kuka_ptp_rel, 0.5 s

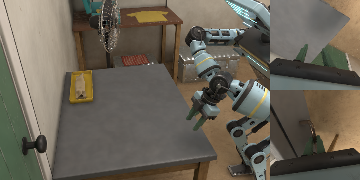R joints 136 5 -124 113 -129 70 33, 495 -5 679, 56 0 -83, -83 0 -56, 12. L joints 123 52 -69 94 81 -87 -128, 631 305 892, 37 -12 -92, -17 96 -20, 45. Torso joints 251. Base. Camera 982 1066 1554, -13 -84 -53, -99 17 -2

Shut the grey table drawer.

R: PTP_REL {A1 -0.05, A2 0.20, A3 0.03, A4 -1.02, A5 0.21, A6 -0.67, A7 -1.00}
R: GRIP(0.0)
